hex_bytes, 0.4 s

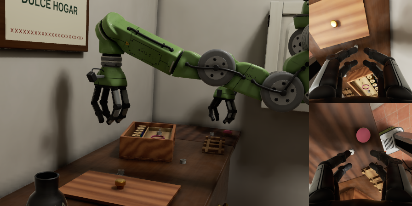R 318 279 1584, -6 100 -5, 72 1 -70, 46, tips 18 -31 147, 18 31 147, -18 31 147, -18 -31 146. L -120 190 1005, 0 100 0, -82 0 58, 13, tips 18 14 146, 18 -15 146, -18 -15 146, -18 14 147. Base. Camera 359, 1 14 99, 100 -5 0

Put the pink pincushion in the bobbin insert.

9ED86A8ED7CA8B5676A358008008008008008008008008008008008007FC801800800800800E6C800800800800800800800800800800800800800800800
